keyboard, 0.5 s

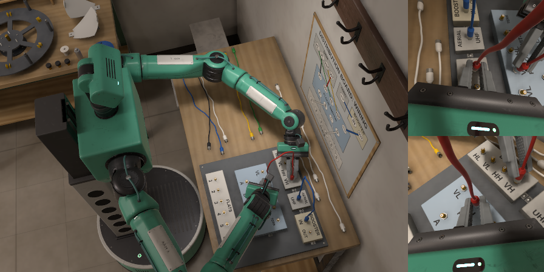R 105 1490 639, 22 66 72, 95 0 -30, 14. L 204 1484 665, -3 66 -75, -100 -1 4, 14. Base. Camera 1542, -7 87 49, 100 9 0

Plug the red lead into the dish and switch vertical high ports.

R> f1 x14 L> f6 x14
